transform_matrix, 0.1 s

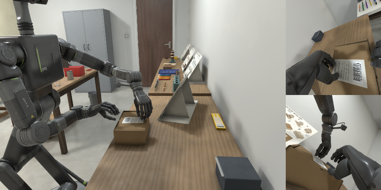R 379 30 108, 85 -18 -49, 49 -2 87, 28, tips 15 25 124, 21 68 125, 4 68 125, -12 68 122, -28 70 110. L 514 51 97, -2 -4 -100, -57 82 -2, 28, tips 15 -26 124, 21 -69 125, 4 -69 125, -13 -70 122, -27 -71 109. Base. Camera 662 -906 535, -13 94 -31, 99 12 -4
right matrix: 0.163 0.493 0.855 0.379 0.984 -0.016 -0.179 0.030 -0.075 0.870 -0.487 0.108; gripper: 0.028; thumb: 0.015 0.025 0.124; index: 0.021 0.068 0.125; middle: 0.004 0.068 0.125; ring: -0.012 0.068 0.122; little: -0.028 0.070 0.110
left matrix: -0.825 -0.565 -0.016 0.514 -0.565 0.825 -0.037 0.051 0.035 -0.021 -0.999 0.097; gripper: 0.028; thumb: 0.015 -0.026 0.124; index: 0.021 -0.069 0.125; middle: 0.004 -0.069 0.125; ring: -0.013 -0.070 0.122; little: -0.027 -0.071 0.109
base: 0.000 0.000 0.000

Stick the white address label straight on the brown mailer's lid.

right matrix: 0.135 0.526 0.839 0.374 0.990 -0.037 -0.137 -0.009 -0.041 0.850 -0.526 0.116; gripper: 0.040; thumb: 0.015 0.019 0.124; index: 0.021 0.075 0.125; middle: 0.004 0.075 0.125; ring: -0.012 0.075 0.122; little: -0.027 0.076 0.109
left matrix: -0.821 -0.570 -0.018 0.518 -0.569 0.821 -0.038 0.052 0.036 -0.021 -0.999 0.088; gripper: 0.030; thumb: 0.015 -0.024 0.124; little: -0.027 -0.072 0.109
